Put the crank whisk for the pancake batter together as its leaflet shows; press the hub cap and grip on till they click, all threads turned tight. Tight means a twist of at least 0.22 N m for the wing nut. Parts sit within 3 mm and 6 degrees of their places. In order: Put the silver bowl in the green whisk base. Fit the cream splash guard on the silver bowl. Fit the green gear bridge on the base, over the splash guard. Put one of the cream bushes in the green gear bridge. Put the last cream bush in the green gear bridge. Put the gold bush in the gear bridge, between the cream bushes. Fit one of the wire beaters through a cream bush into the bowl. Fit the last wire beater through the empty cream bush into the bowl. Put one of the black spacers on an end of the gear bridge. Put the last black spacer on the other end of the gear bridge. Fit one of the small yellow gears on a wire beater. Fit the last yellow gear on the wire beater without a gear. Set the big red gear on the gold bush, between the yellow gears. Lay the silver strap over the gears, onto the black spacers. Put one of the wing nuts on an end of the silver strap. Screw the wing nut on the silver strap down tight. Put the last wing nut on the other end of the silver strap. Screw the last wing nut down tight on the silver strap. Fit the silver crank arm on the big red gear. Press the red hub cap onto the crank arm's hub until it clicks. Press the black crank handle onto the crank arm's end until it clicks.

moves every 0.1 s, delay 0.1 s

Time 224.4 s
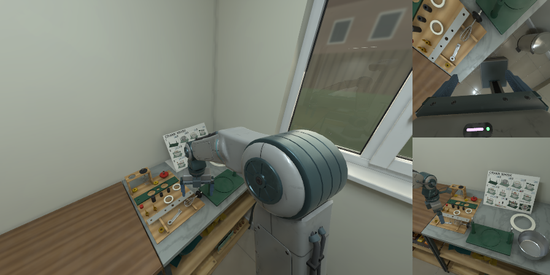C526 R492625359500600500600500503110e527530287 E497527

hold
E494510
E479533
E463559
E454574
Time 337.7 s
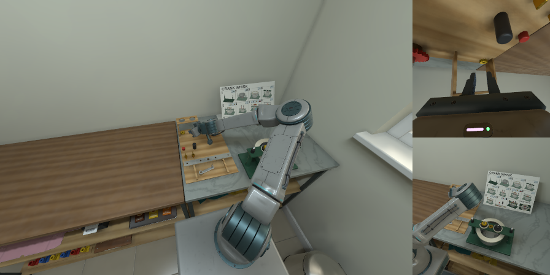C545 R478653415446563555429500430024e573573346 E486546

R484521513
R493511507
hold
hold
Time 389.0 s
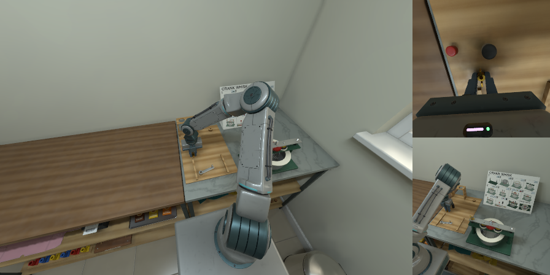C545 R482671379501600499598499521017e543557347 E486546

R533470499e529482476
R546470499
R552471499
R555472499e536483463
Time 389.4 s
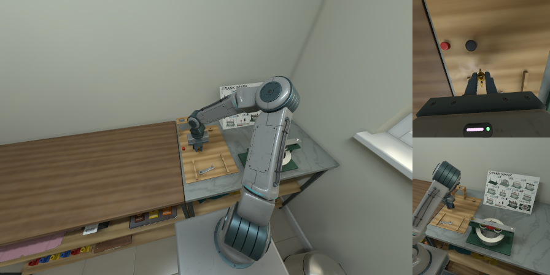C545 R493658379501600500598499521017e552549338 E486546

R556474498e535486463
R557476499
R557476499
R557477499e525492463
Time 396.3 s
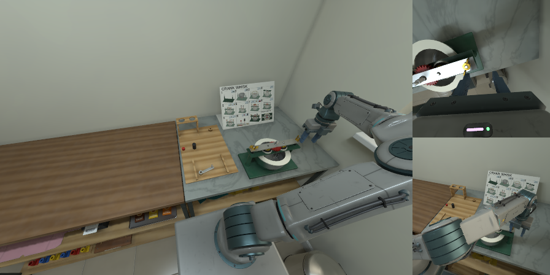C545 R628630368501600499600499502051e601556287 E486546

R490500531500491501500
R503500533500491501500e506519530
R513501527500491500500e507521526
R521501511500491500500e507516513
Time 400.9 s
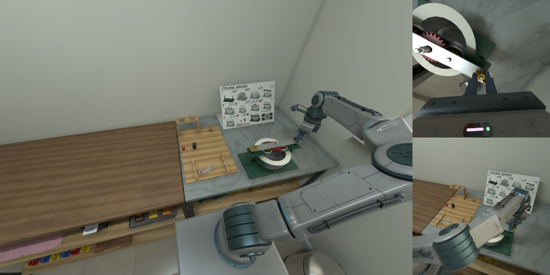C545 R622633374501600500571500571016e605562289 E486546

R500501501501545500500
R500501501501551501500
R500501501501553501500e489487505
R500501501500553501500
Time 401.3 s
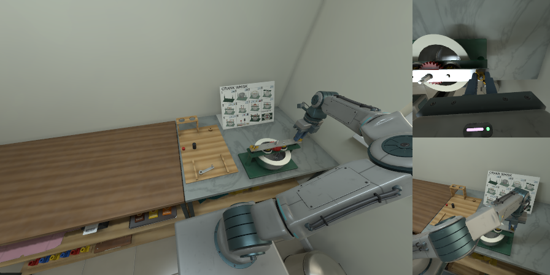C545 R622633374500600500598500519016e601557291 E486546

R501501501501553501500
R501501501501546500500e489490505
R501501501501534500500
R501501501501525500500
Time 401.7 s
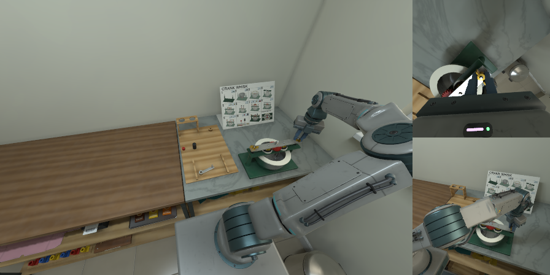C545 R622633374500600500589500455016e597552293 E486546

R501501501500522500500
R500501501500518500500
R500501501500513500500
R500501501501510500500
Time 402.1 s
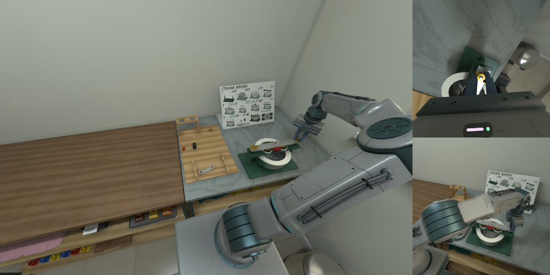C545 R622632374500600500568500427016e594549294 E486546

R500501501501509501500
R500500500500498500500
hold
hold
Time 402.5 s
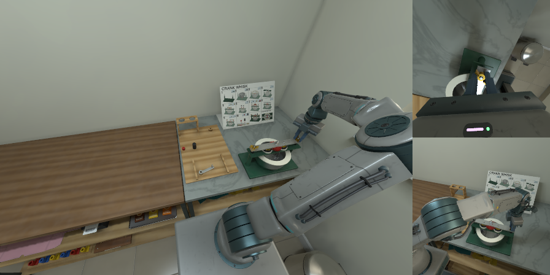C545 R622632374500600501561501421017e593549295 E486546

hold
hold
R500500500500500500524
hold
hold
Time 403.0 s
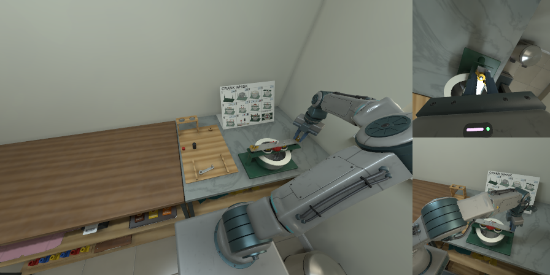C545 R622632374500600501563500422033e593549294 E486546

hold
R500497499
R500486499
R494477498
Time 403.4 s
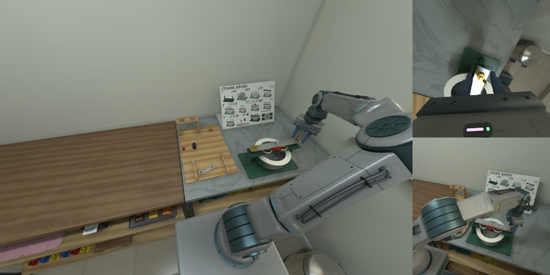C545 R622632374500600500563500422040e593549294 E486546

R478476496e485484492
R461481492500501500500e479479489
R448486490500502500500e472474487
R441491488499503500488e467473488
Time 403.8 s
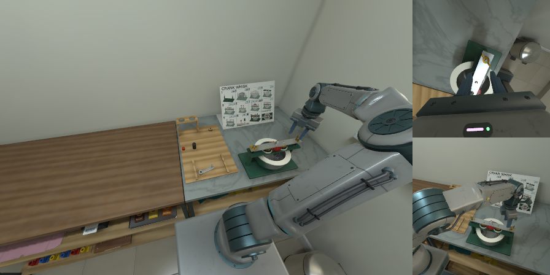C545 R611623372501600501562500422040e587542291 E486546

R438495488499503501500e464475490
R437498488500503501500e463477491
R438500488e463479491
R438502487500502500500e462481493
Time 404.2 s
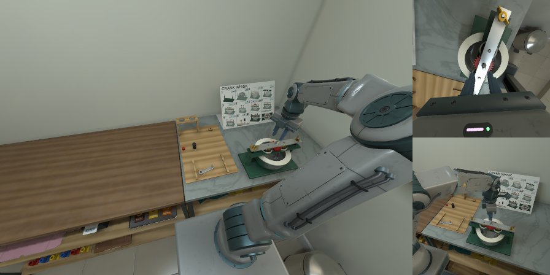C545 R589621368500600501559500419028e572532287 E486546

R438504488499503501500e461484495
R437505488499503501500e461486496
R438507488500502501500e461488497
R439510488500502501500e463490498
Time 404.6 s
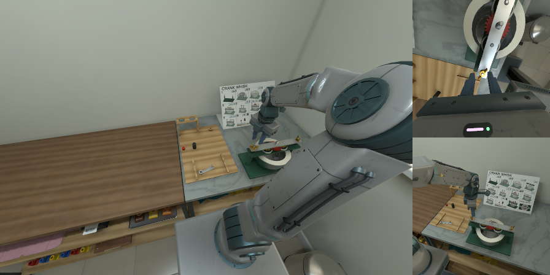C545 R560622363501600500556500417028e555524284 E486546

R439512488500503501500e466493500
R439515489e472496502
R441518488500502500500e483498506
R442521488500503501500
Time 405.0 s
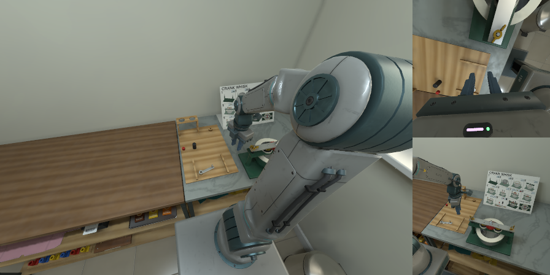C545 R534628358500600500553500415028e541521284 E486546

R444526489500503501500
R448531490499502501500e516509535
R454537492499502501500e517514545
R460541494500503501500e508516550
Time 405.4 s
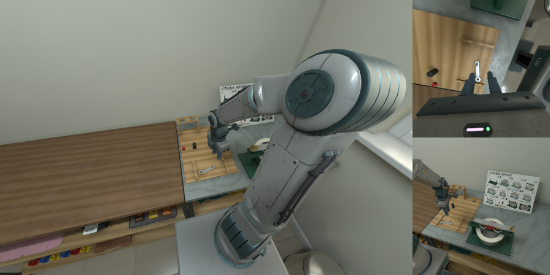C545 R514638354501600500550499413028e542523293 E486546

R468546494e498518552
R477548495500502500500e492520551
R488541497
R496529499
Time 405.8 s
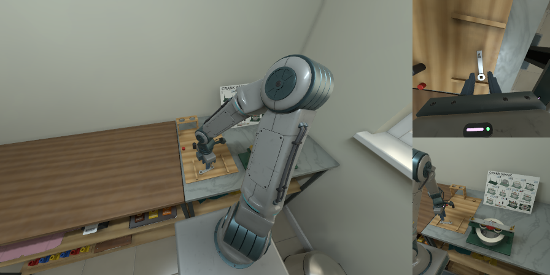C545 R500659352501600499547499412028e542530314 E486546

R500514499
hold
R500500500
hold
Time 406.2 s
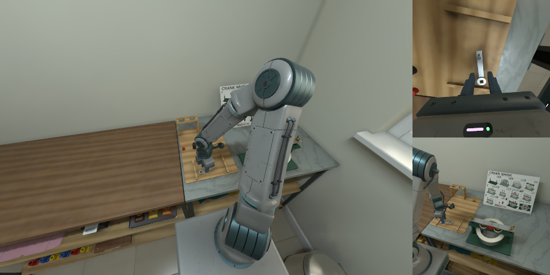C545 R500664352500600499547499412028e540534321 E486546

R500501501
R500507501500501501500
R500514500500502501500
R500517500
